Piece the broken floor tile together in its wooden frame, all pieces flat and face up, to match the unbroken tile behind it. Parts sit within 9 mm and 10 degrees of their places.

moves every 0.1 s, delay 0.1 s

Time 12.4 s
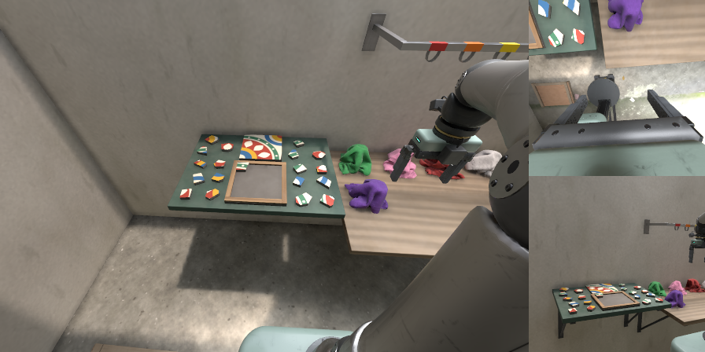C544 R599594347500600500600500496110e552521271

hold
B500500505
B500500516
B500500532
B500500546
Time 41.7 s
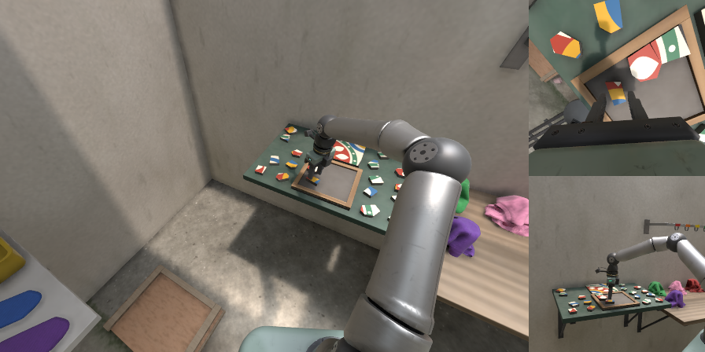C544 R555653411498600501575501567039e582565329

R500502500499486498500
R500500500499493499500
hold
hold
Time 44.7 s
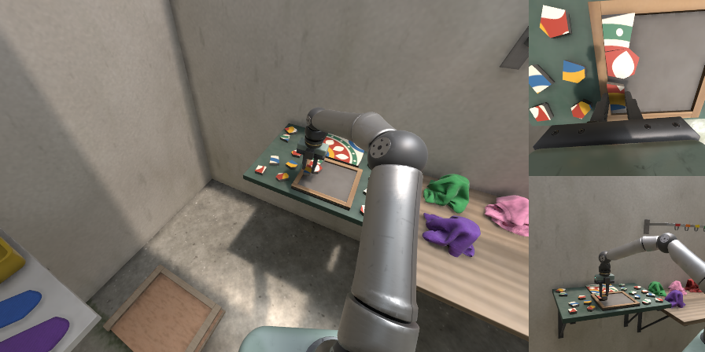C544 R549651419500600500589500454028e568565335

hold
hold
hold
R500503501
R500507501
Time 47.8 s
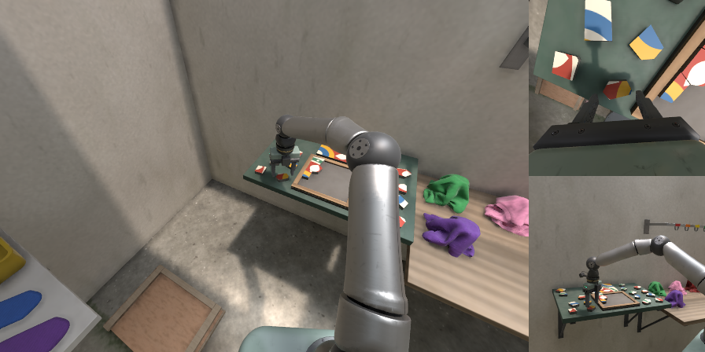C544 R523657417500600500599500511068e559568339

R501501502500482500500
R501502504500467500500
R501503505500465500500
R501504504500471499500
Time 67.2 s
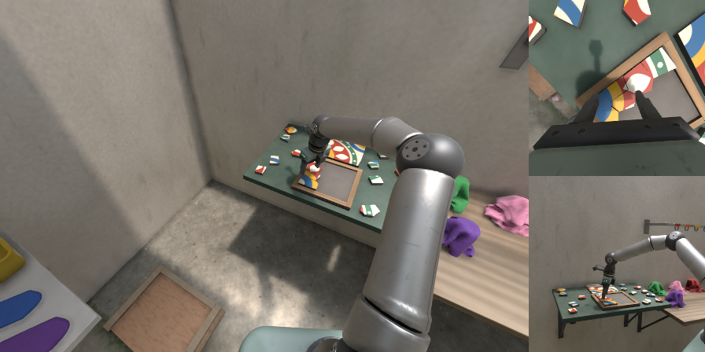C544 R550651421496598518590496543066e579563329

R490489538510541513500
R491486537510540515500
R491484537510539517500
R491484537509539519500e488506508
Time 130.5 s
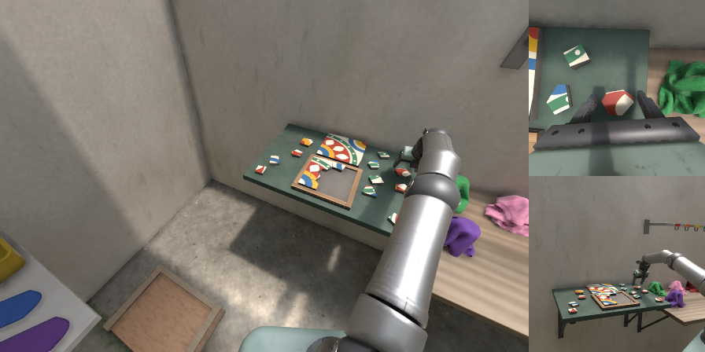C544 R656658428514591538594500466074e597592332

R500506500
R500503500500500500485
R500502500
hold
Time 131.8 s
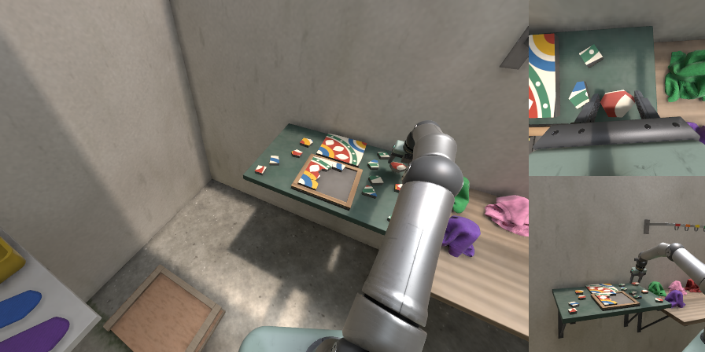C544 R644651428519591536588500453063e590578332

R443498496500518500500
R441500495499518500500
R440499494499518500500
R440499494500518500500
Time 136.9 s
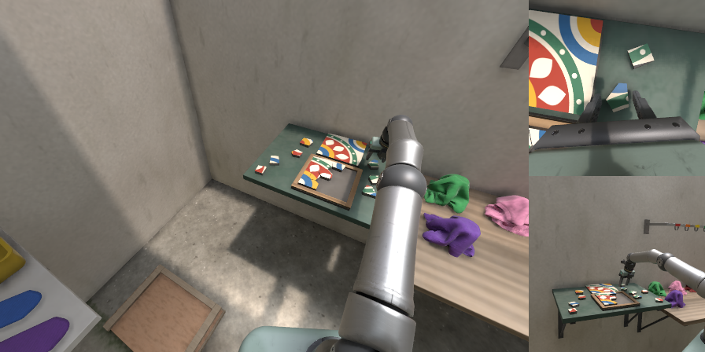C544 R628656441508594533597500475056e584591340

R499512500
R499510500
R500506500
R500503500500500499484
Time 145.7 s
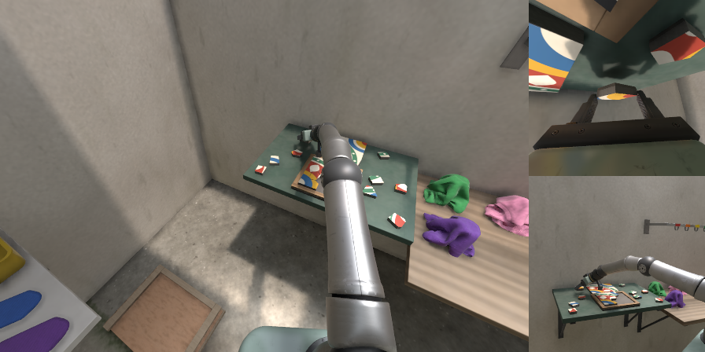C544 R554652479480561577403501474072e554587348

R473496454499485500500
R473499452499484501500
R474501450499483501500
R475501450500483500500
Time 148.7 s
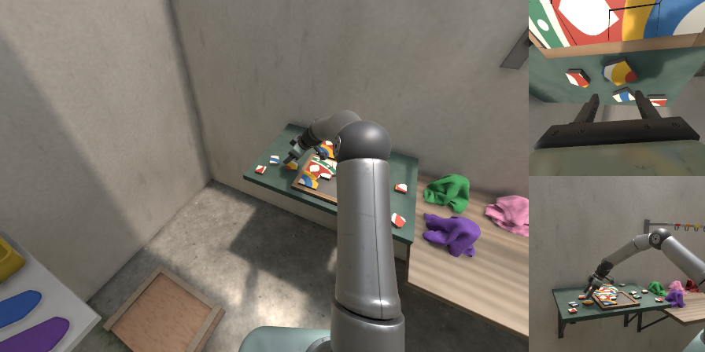C544 R531651439470590532455517412066e545562337

R502509497485478475500
R503511495485480480500
R503512495487483485500
R502510497490487490500
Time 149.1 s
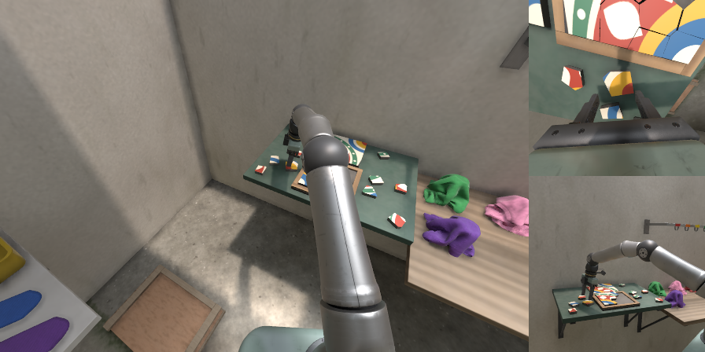C544 R532655437495600506488506401066e535578345

R501507498493492494500
R501504499497496497500
hold
hold
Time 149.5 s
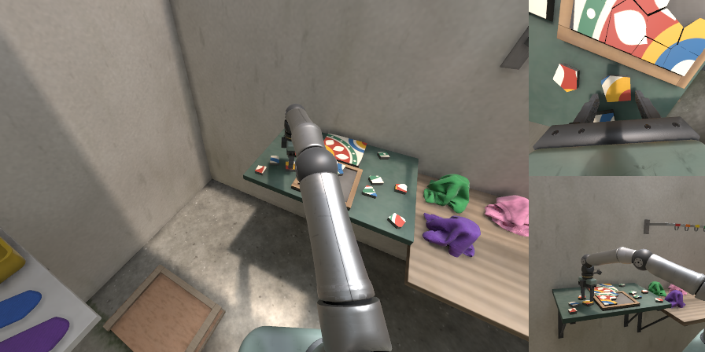C544 R532657437500600500496500400066e534584347

R499505500
R500510499
R500511499
R500509500
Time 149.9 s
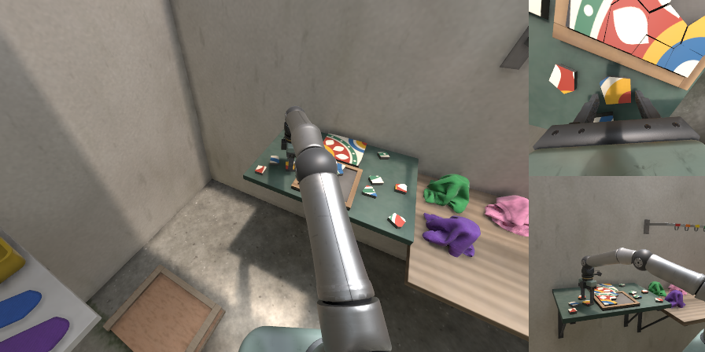C544 R532659436500600500496500400066e534585347

hold
R500502500500500500482
hold
hold
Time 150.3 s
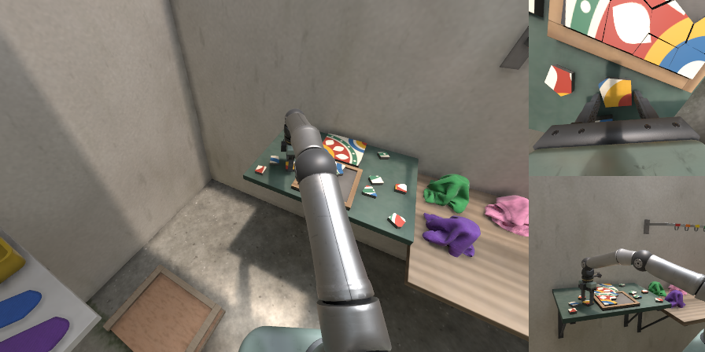C544 R532661436500600500496500400053e534585347

hold
R500499501
R500494501
R501488500500499500500
R506481498500494500500
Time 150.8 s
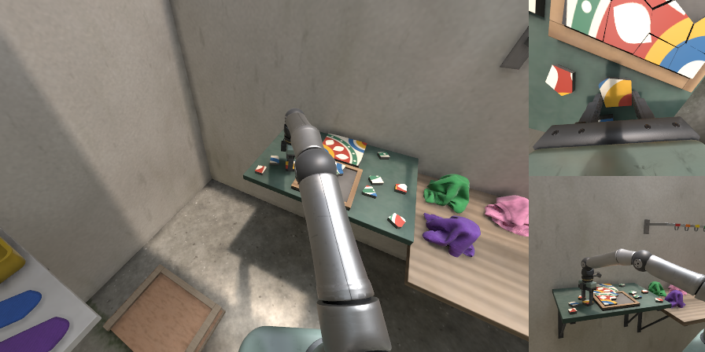C544 R532660436500600500497500400053e534585347

R513478497500486500500
R523482495500474500500
R531487493500464500500
R535493492499460500500
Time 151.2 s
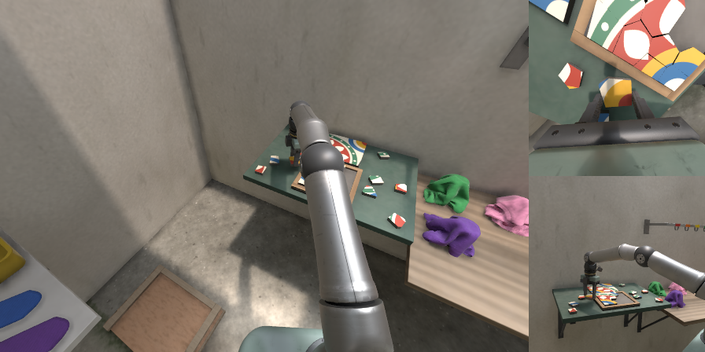C544 R540652435500600500526500404053e540577345

R536497492499459500500
R536500492500458500500
R536500491500458500500
R536499492500458500500
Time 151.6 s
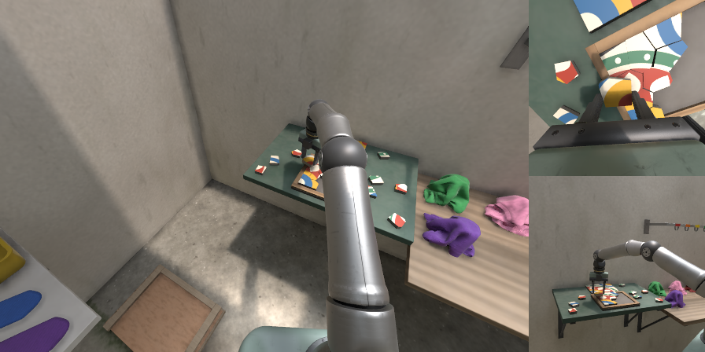C544 R556651431500600500579500438053e550573343

R536500492500458500500
R536500492500458500500
R535500492500458500500
R536500492500458500500
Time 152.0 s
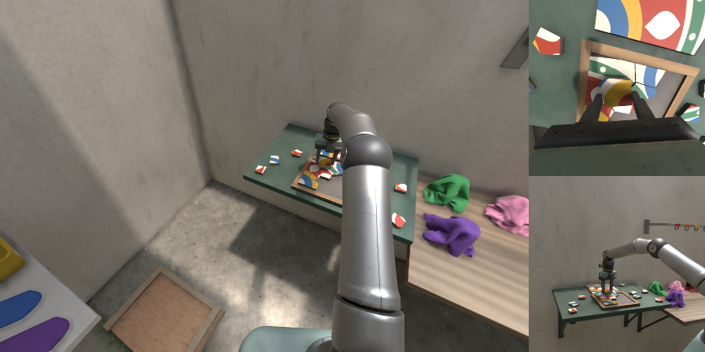C544 R572651428500600500600500498053e561571340

R536499492500458500500
R536500492500458500500
R535500492500459500500
R531501493500464500500
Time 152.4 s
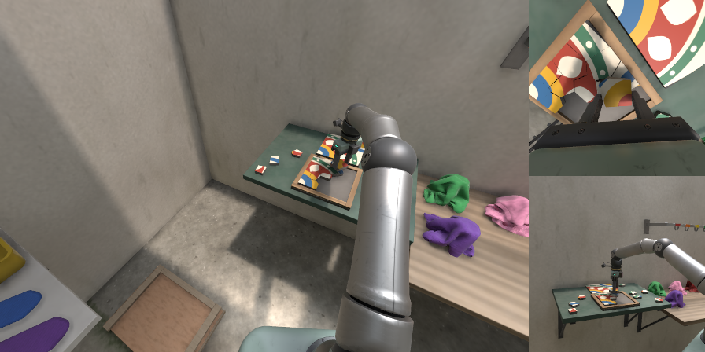C544 R588651424500600500581501559053e572572337

R526502494501470500500
R518502496501479499500
R511501497500486499500
R505501499
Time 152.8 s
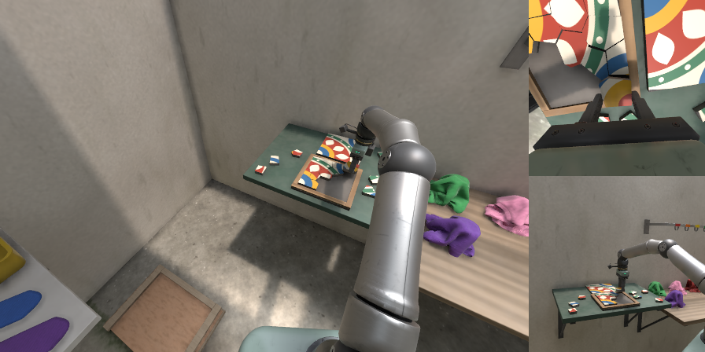C544 R598651422500600500551500586053e577573336

R502501500500498500500
hold
hold
R499503500
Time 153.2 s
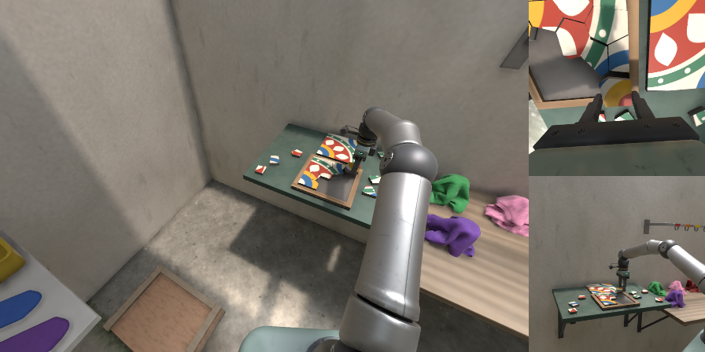C544 R599652422500600500547500588053e578573336

R498507500
R499508501
R499507501
R498506501
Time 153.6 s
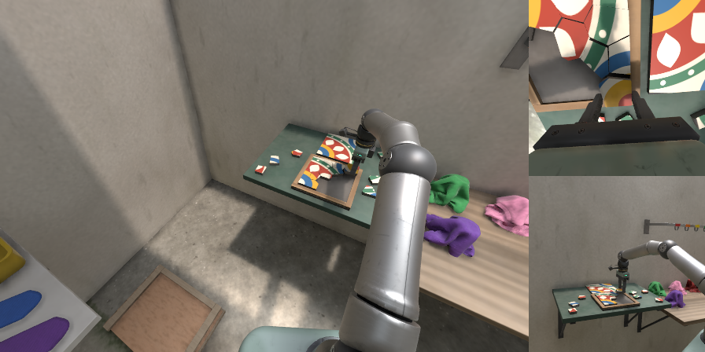C544 R598654422500600500548500588053e578574336

R497505502
R498506502
R499507501
R499505500
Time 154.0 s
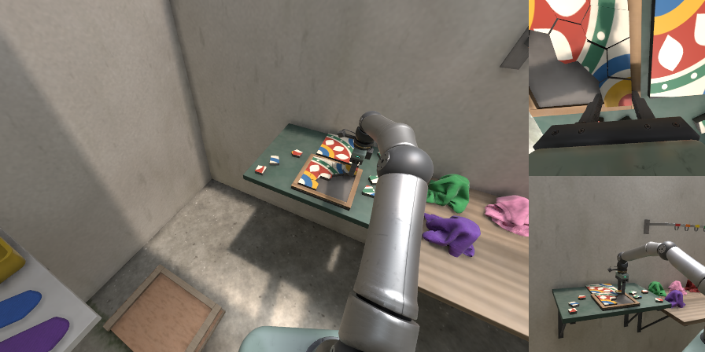C544 R598657423500600500548500588053e577576337

R499502500500499501510
R500500500500499501506
R500500500500500500500
hold
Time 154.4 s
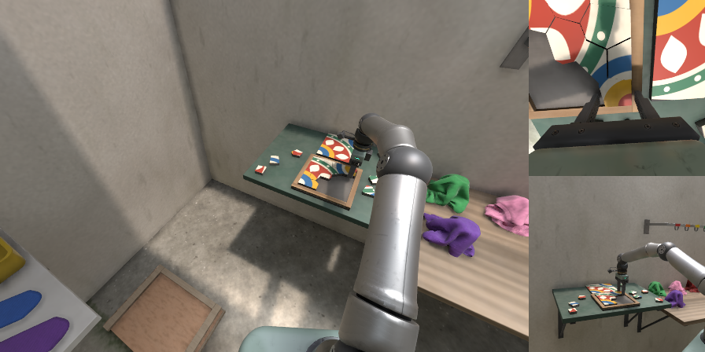C544 R597658423500600500547500588059e577576337

R500500500
hold
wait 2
R500496500
R500491499500501500500
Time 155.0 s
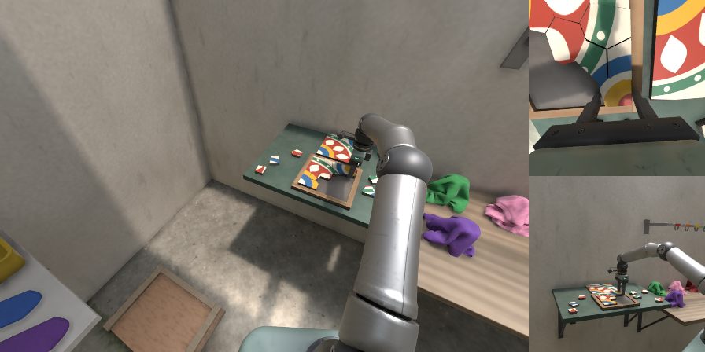C544 R597658423500600500547500588059e577576337

R502489494500507500500
R505489487500514500500
R509491478500525500500
R512493470500535500500
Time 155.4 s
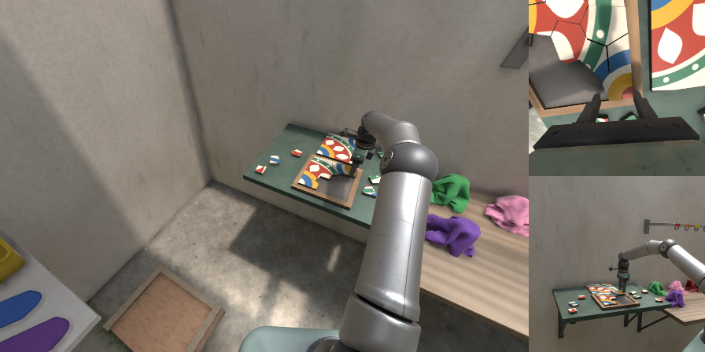C544 R598654420500600500556500583059e577571335

R513497465499540500500
R513500465499540500500
R512504469500536500500
R510507474500530500500e502486488
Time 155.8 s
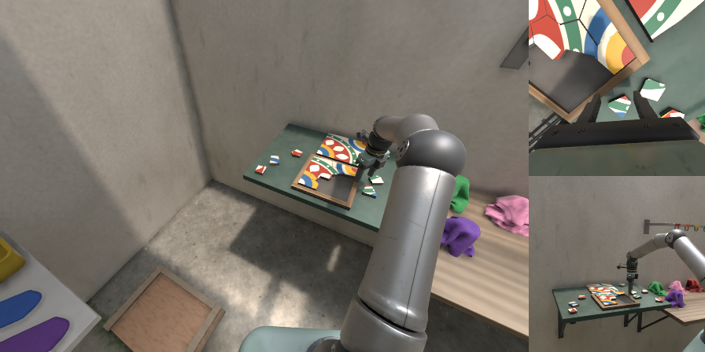C544 R604653406500600500592500538059e577559327

R507509482500521500500
R505509489500513500500
R502506495499506500500
R500502499
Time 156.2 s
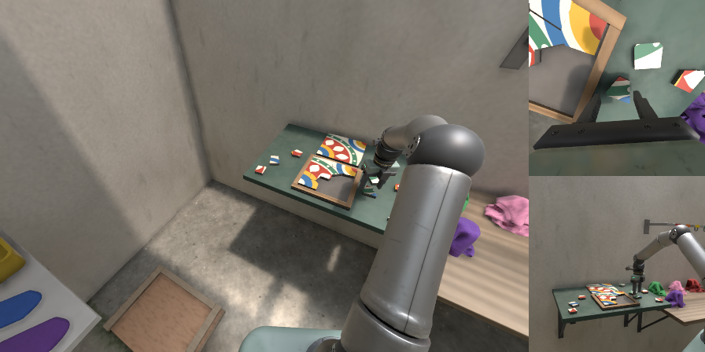C544 R607656397500600500600500504059e577555323

hold
hold
R501505501
R501510501501500500500
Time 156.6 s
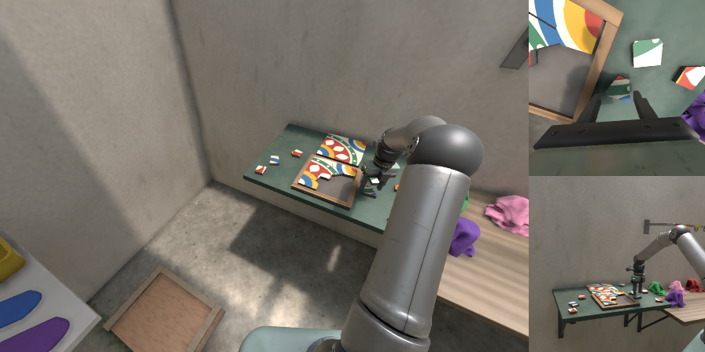C544 R608657397500600499600500503059e577555323

R500511500
R500508500
R500505500
R500502500500500500484
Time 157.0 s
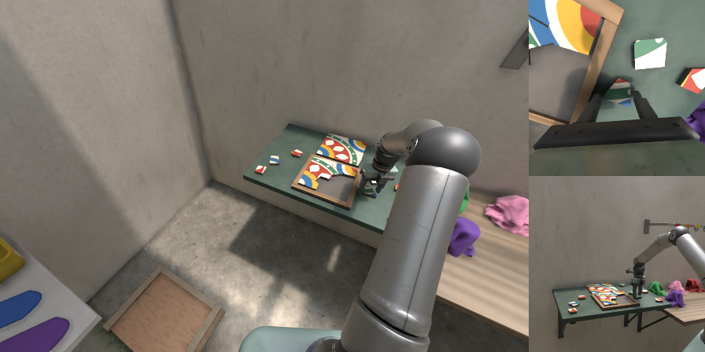C544 R608661397500600500600500503059e578557324

hold
hold
hold
R500499500
R500494500500500500494
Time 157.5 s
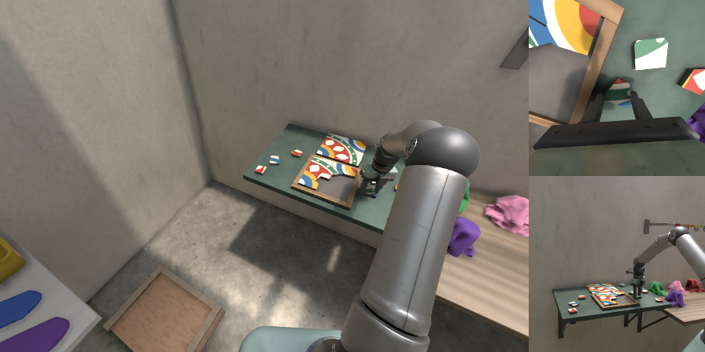C544 R608661397500600500600500503048e578557324

R500488500500499500500
R497483502500493500500
R493481505500485500500
R486482508500474500500
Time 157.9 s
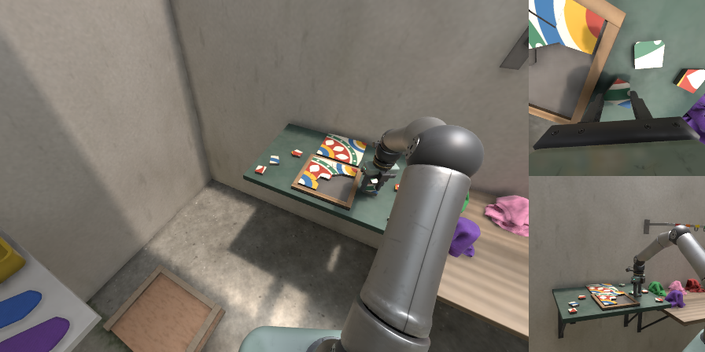C544 R607656397500600500599500511048e577554322

R482486511500465500500
R480492512500460500500
R480497513500459500500
R479499513500459500500
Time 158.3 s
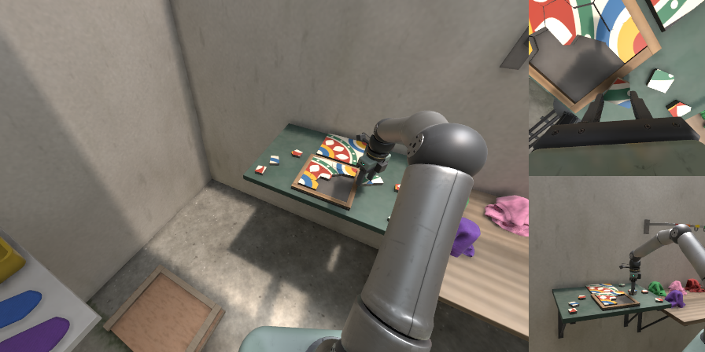C544 R599651402500600500579500561048e577554323

R478500513500458500500
R479501513500458500500
R480501513500460500500
R481501511500464500500
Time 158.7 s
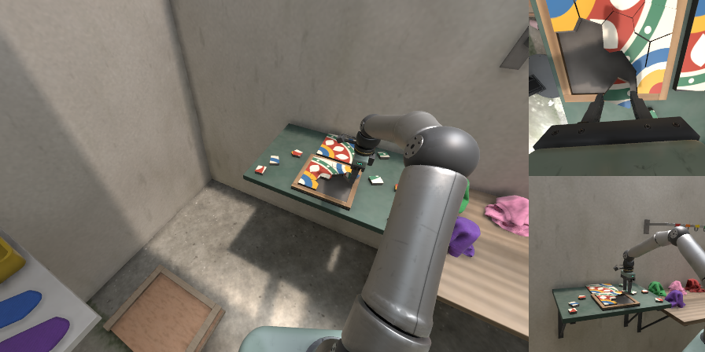C544 R589651408500600500527500596048e578558325

R484501509501470500500
R489501506501479500500
R494502504500487500500
R497501502500494500500
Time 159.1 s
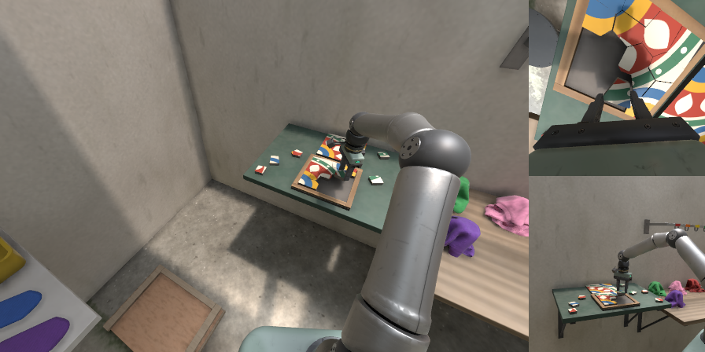C544 R584651411500600501489499599048e578559327

R499500501500498500500
R500499500
hold
R500500500
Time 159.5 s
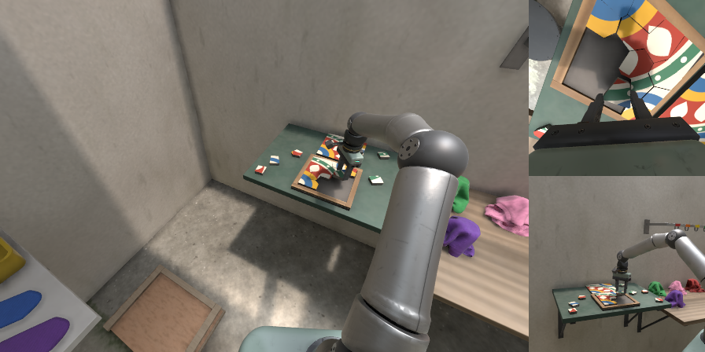C544 R583652412500600500483500599048e578560327

R500504500
R501508500
R501509500
R500508500
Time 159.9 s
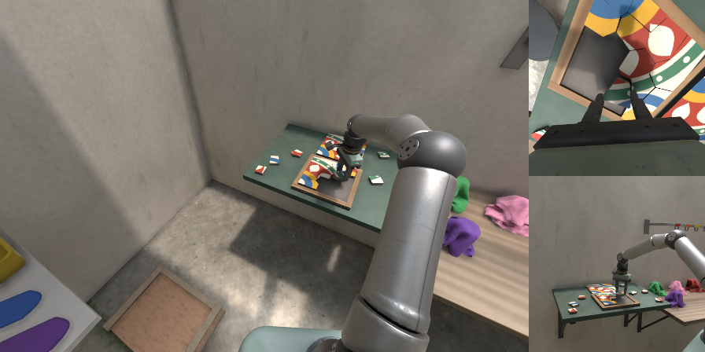C544 R583654412500600500483500599048e578561328

R499506501
R499505503
R499505503
R499505503
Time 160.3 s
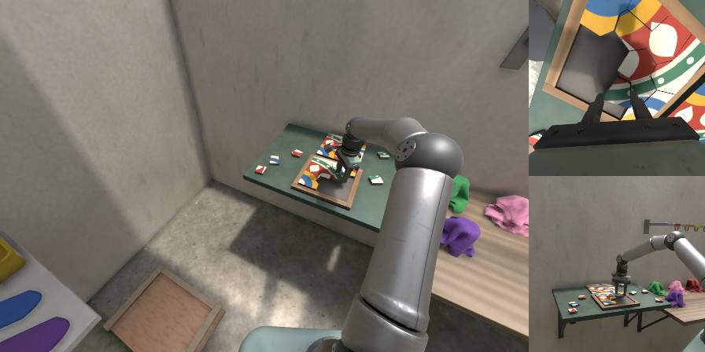C544 R582657413500600500483500599048e578563329

hold
R500501501500500500510
R500500500500500500506
hold
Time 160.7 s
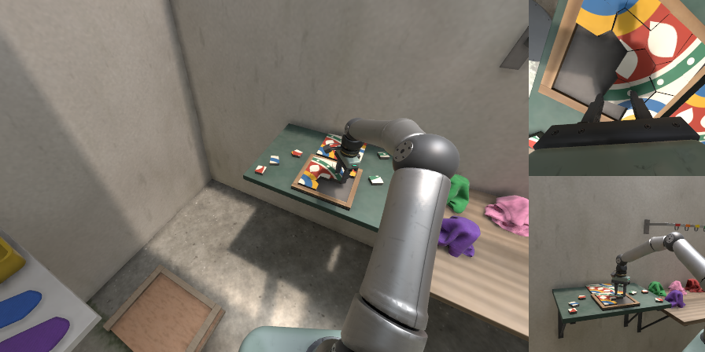C544 R582658413500600500483500599054e578564330

hold
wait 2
R500498500
R499494501500501500510
R495490506501506500500
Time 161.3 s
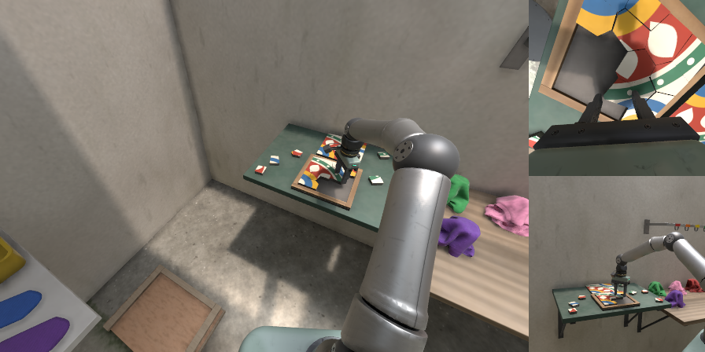C544 R582657413500600500484500599056e578563330

R489487514503513501500
R479488526506523502500
R471491535508533504500
R467495540509537505500
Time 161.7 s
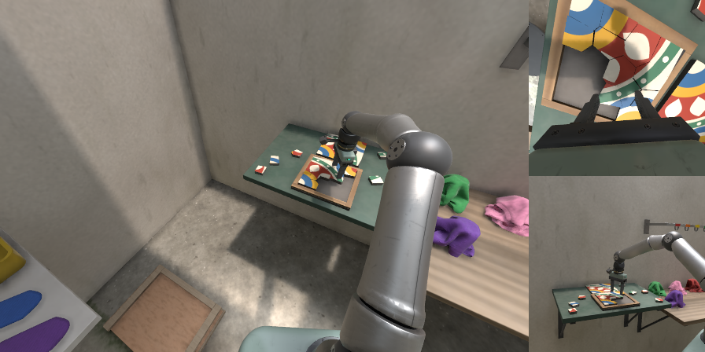C544 R575652422499600507511493599064e571564333

R467497540509538506500
R466498540509538508500
R466499540509537510500
R467500540509537511500
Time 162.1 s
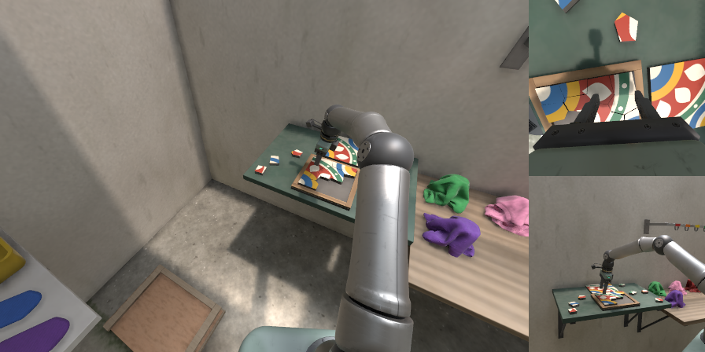C544 R560650440496598522565486575064e560571340

R468502539509537512500
R471506534508532512500
R476509528506526511500
R484511520504518508500
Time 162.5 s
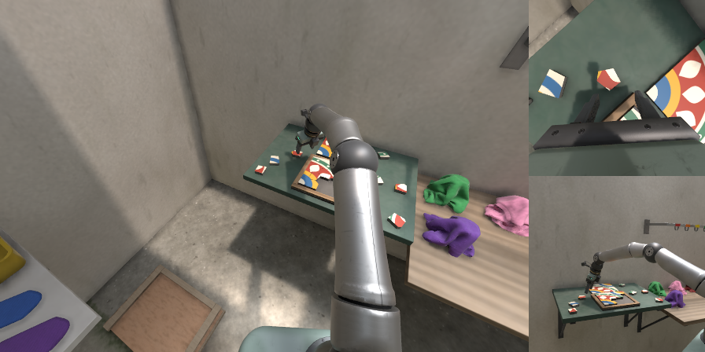C544 R547652455494593536595494531064e550582346

R490512512503511505500
R496507506502506503500
R498502502
hold
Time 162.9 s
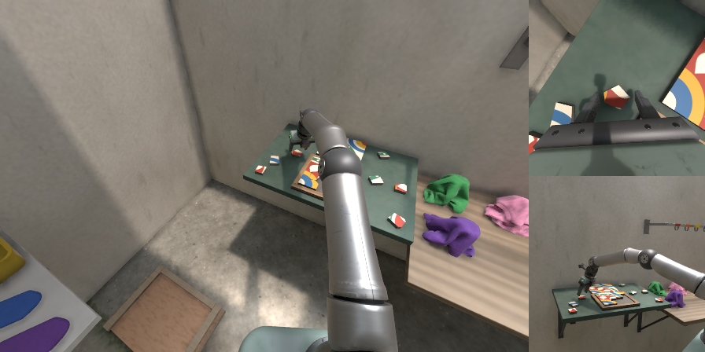C544 R543656460493591540599500516064e549586348

hold
R500504500500498500500
R501508499500497500500
R501511500
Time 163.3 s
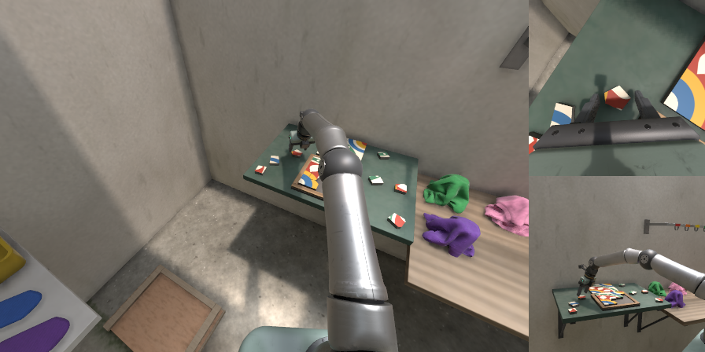C544 R543658460492591540598500518064e549586348

R500510500
R500507500
R500503500500500499483
hold
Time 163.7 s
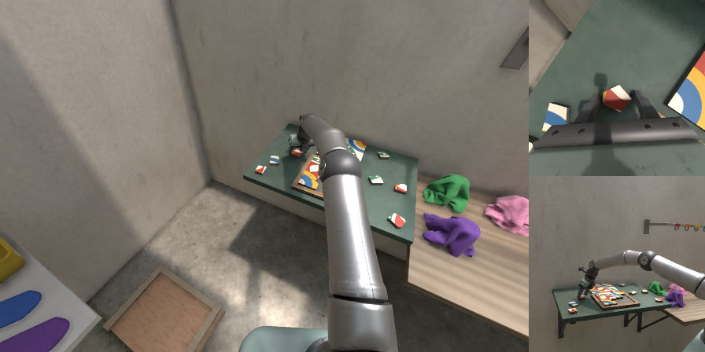C544 R543661460493591540598500519052e549588348

hold
hold
R500499500500500500494
R500494500
R501487498
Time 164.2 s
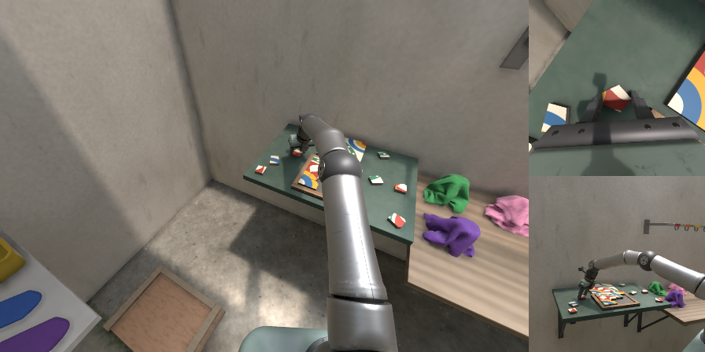C544 R543661460493591540598500519052e549587348

R504480491500498500500
R508477482500497500500
R514480468500496501500
R518488455499493501500
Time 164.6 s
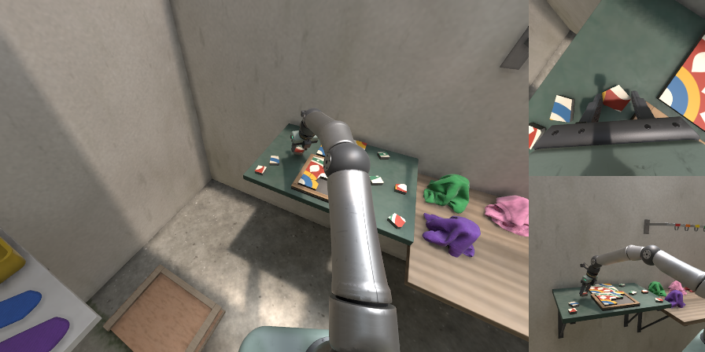C544 R545652454492591540598499522052e554572342

R522494448499492500500
R521498447500492500500
R521500447500492500500
R522501448499493500500
